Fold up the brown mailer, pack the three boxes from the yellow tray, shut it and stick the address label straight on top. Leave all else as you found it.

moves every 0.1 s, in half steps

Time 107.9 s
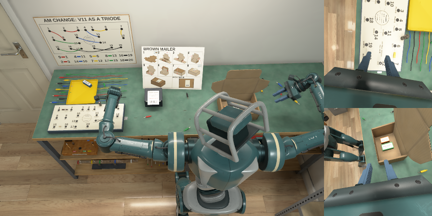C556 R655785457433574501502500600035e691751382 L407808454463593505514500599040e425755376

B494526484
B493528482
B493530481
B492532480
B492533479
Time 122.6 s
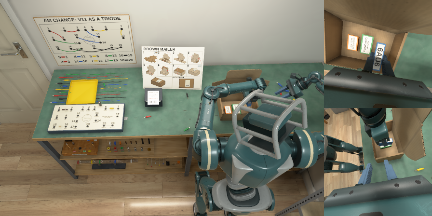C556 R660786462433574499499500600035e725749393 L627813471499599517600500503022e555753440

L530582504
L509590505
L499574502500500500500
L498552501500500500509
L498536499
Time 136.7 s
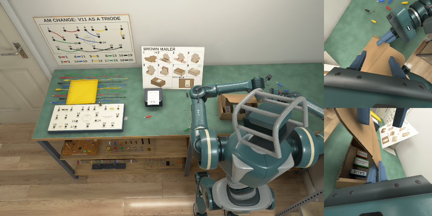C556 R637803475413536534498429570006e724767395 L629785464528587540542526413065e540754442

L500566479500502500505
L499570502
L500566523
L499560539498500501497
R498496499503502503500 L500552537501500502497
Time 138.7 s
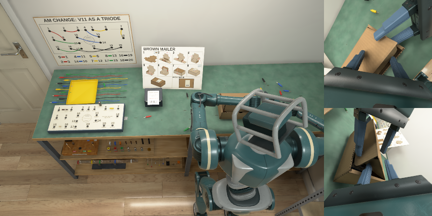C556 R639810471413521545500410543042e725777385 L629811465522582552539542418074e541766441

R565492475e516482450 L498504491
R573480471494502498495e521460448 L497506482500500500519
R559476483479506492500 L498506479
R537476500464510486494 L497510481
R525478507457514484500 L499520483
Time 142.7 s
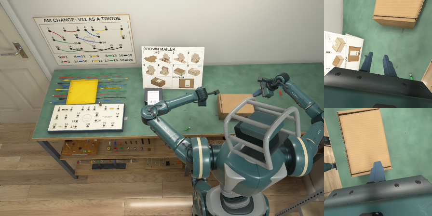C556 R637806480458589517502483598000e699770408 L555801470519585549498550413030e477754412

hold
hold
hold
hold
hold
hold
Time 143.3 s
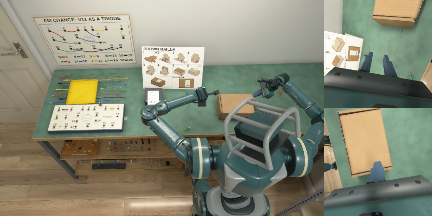C556 R637806480458589517502483598000e699770408 L555802470518585549498550413030e476754411

hold
Re500500500 Le500518500
Le504544501
Le504560499
Le507566498
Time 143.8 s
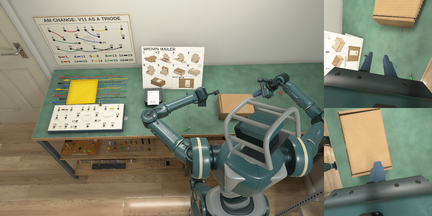C556 R636806480458589517502483598000e699770408 L555801470519585549498550413030e477762411

L500502500e515564500
Le515564498
Le519564497
Le524566496
L501502498e530566496
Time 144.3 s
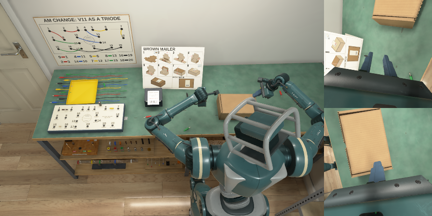C556 R636806479458589517502483598000e699770408 L555801470519585549498550413030e481779411

Le535564495
Le539564494
L500500500499500502500e545564494
L500502500e550562491
Le555558490
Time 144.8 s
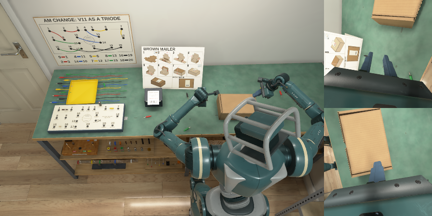C556 R637806480458589517502483598000e699770408 L555801470518585549498550413030e492796409

Le559556490
L499500502e557548491
L476500533e510506501
L447500570e451456511
L417496581506498502500e430444505
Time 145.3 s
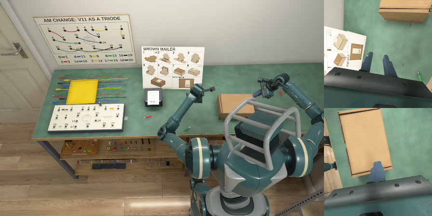C556 R637806480458589517502483598000e699770408 L547802479518585549498550413030e497800408

L400492569511496505500
L392490551514496508500
L385490539514494508500
L381496517514492508500e443494453
L379500495518490509500e436502432
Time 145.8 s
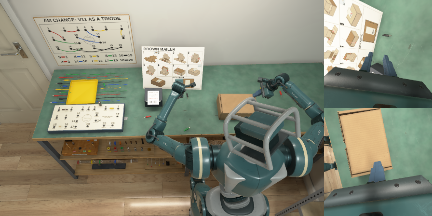C556 R637806480458589517502483598000e699770408 L518800489509580560499560420030e481794402

L383504471522490510500e430502410
L386508454523490508500e427498390
L395518446525490507500e425486373
L403526446529490508500e420448363
L422530453529492506500e430428372
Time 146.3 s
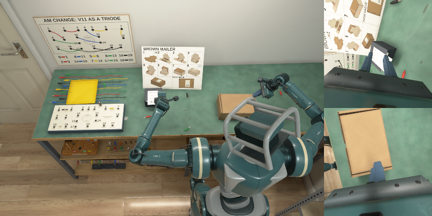C556 R636806480458589516502483598000e699770408 L490805476497564577500577436030e462789371

L448532463529498502500e460448399
L462536471529502500500e483476418
L468538472527502499500e505518423
L469540470527500499500e532564424
L468540472525500499500e550588427
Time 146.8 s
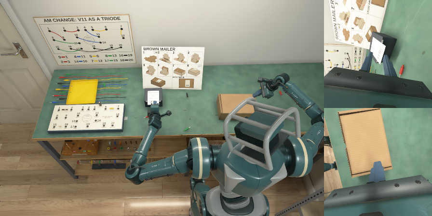C556 R637806479458589517502483598000e699770408 L480814468498542591501591458030e459788348

L478526481515500500500
hold
L500500500502498501500
hold
hold
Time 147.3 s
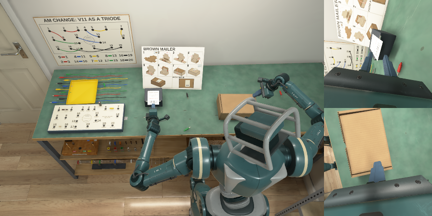C556 R637806479458589517502483598000e699770408 L478816467497537593501593463030e464796342

L496516530498502499497e509518527
L494530559498502499494e518538553
L497528563
L499516548
L499504525
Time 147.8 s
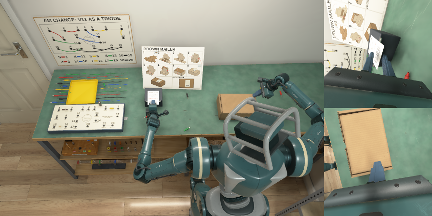C556 R637806480458589517502483598000e699770408 L477821479498538593501593462024e467802353

L500502508
hold
L500500500500500500476
hold
hold
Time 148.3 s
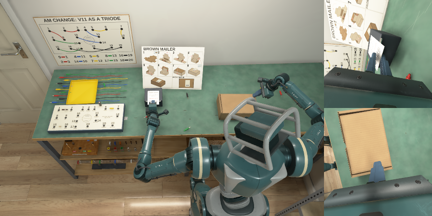C556 R637806480458589517502483598000e699770408 L477821480498538593501593462008e467802354

hold
hold
hold
L499512496
L500492492
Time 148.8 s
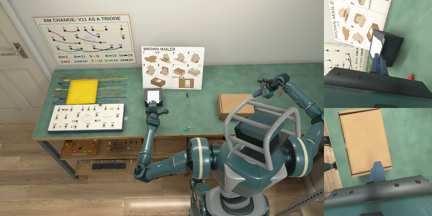C556 R637806480458589517502483598000e699770408 L477819480499536593501593464000e467802354

L501470488
L500448484
L502442486
L502446494
L501448496
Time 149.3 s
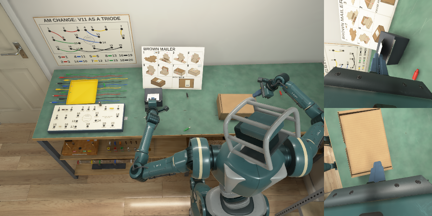C556 R636806480458589517502483598000e699770408 L477806477498538593501593462000e463796353

L499466496
hold
hold
hold
hold
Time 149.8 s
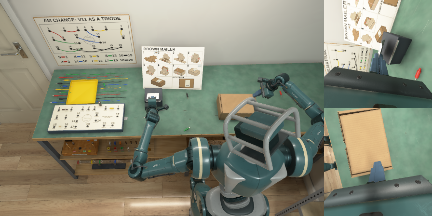C556 R637806479458589517502483598000e699770408 L477804477498538593501593462000e461793353

R500524500 L516490525490502499500
R498550499 L530480548477502500500e492476581
R500562500 L538474556468502502500e504484603
R500548500 L554476552467504499500e523498610
R501534498 L569474549469506500500
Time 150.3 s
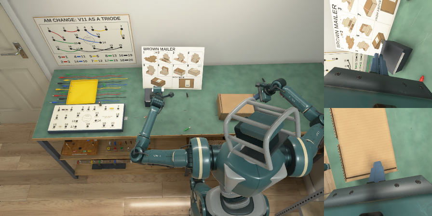C556 R636817479458589517502483598000e699774407 L488799489501558582500582442000e463791373

R500518500 L587476531477504500500
R501514498 L601480512484502500500
L608484501487500501500
L608486501489500501500
L608490499e557514562
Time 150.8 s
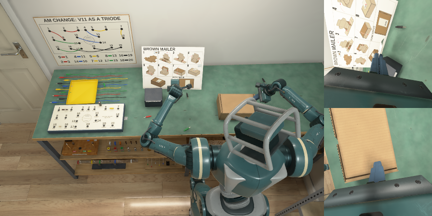C556 R636817479458589517502482598000e699775406 L515794491501568573498573432000e475792395

L608494499498500499500e562516555
L608498499e561514548
L608498499502500499500e564510547
L608500499e557502543
L607500497504500499500e543480545
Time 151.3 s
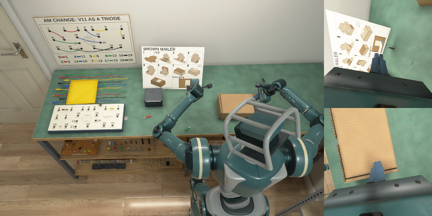C556 R636817479458589517502482598000e699775406 L543793490502567574499574433000e491795409

L607502490e533462547
L606502484504500499500e533454547
L607500480504502499500e539452546
L606500476504502499500e547448546
L606500476504500499500e556444545
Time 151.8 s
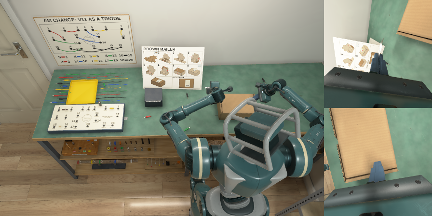C556 R636817479458589517502482598000e699775406 L571793485502564577499577436000e501784421

L606500476504500499500e565440543
L607502474504500499500e572438539
L603506473504500499500e578440532
L602512468508502500500e582442525
L600522463510502501500e584446517
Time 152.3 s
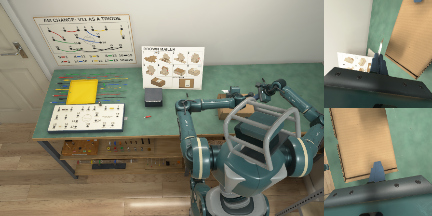C556 R636817479458589517502482598000e699774406 L596794478501560580499580440000e521768430

L592528461513500499500e587450510
L581530462515500498500e589452502
L555534468515500498500e565468497
L528536475513502499500e545480496
L510536480510502501500e530486496
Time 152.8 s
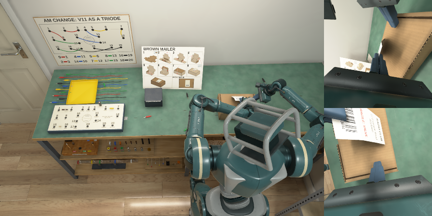C556 R636817479458589517502482598000e699775406 L614803468502548588499588452000e540758431

L505534483508500500500e524488496
L501530488509500498500e522486496
L501530490508500500500e524490494
L498530491508500500500e524500494
L500532492508500500500
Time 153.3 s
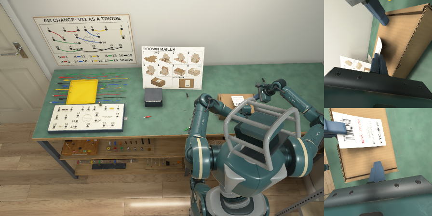C556 R636817479458589517502482598000e699775406 L614811465502540592499592460000e547755430

L501528496506500500500
L501520498
L500510500502500501500
hold
hold
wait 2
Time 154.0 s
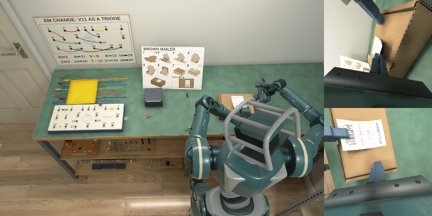C556 R636817479458589517502482598000e699775406 L614815464502537593499593463000e549758429

L499502502
hold
hold
L501502502
hold
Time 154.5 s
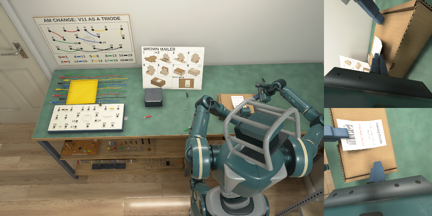C556 R636817479458589517502482598000e699775406 L614815464502537593499593463000e548758429

hold
R501494498498500499528
R498478499495500496500
R478470506486500482500
R456476510479502465500
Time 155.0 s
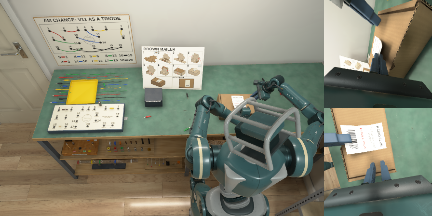C556 R635814480462592513502487599016e696773410 L614815464502537593499593463000e549758429

R440484512476504458500
R437490509481504465500
R428500507489502480500
R426514504496500493500
R449530502
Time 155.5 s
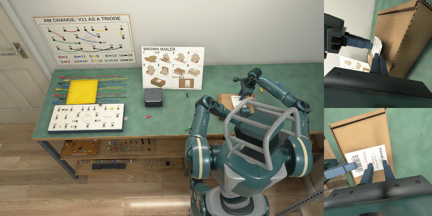C556 R616814482486599500502501600028e674767426 L614815464502538593499593462000e549758429

R479538500 L500500500500500500514
R498532499 L499496502
R500520500 L500490500
R500516500 L499488489
R500512500 L500494479
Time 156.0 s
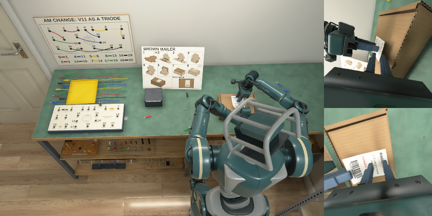C556 R614818482486599501502500600028e672770426 L614813463502537593499593463014e548757430

R500496500 L500496454
R502478494 L494492438496500499500e513484497
R500462469 L463480454482504497500
R500464442 L426470481466510497500e398436517
R497492435 L407468505458512493500
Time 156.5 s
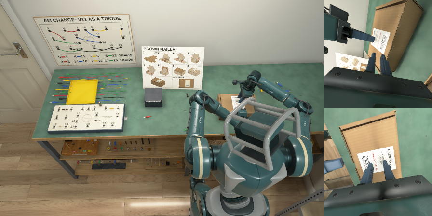C556 R614812474486599500502500600028e676768425 L604808453507552585499585448014e540750431

R497520443 L410470516460514489505
R500534465 L418474525459516482500
R499534487 L425476531459520476505
R499526498 L421478536460522472500
R500516500 L418476539462522473504
